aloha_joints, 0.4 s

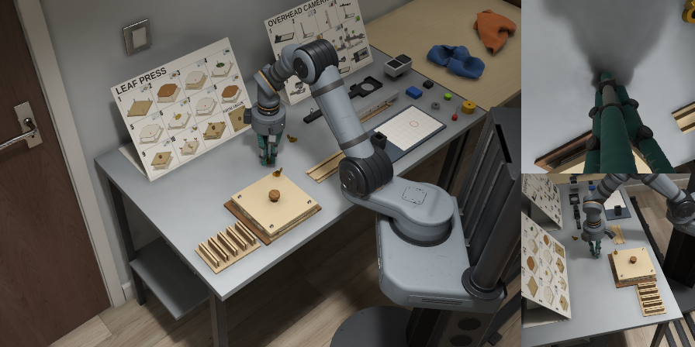R joints 22 26 39 102 -12 45 -24, 463 -343 815, 0 0 -100, -58 -81 0, 18. Torso joints 692. Base. Camera 376 953 2057, 6 -70 -71, -100 -9 1
[0.384, 0.451, 0.683, 1.776, -0.207, 0.788, -0.417, 0.14, 0.692, 0.000, 0.000, 0.000]

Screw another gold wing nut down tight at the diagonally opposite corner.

[0.387, 0.444, 0.651, 1.778, -0.217, 0.825, -0.434, 0.07, 0.692, 0.000, 0.000, 0.000]
